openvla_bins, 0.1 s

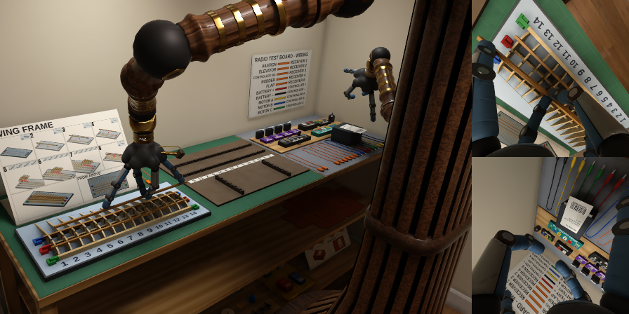R 582 -291 1918, -5 44 90, -95 26 -18, 37, tips 0 -29 163, 146 0 157, 0 28 163, -146 0 158. L -281 115 1263, -5 91 40, 67 33 -67, 0, tips 0 9 177, 133 0 168, 0 -10 178, -133 0 168. Base. Camera 1483, 5 -91 -40

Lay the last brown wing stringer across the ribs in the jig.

128 128 128 128 128 128 49 128 128 128 128 128 128 128 128 128 128 128 128 125 134 127 128 128 128 0 128 128 128 128 128 128 128 128 128 128 128 128 128 128 128
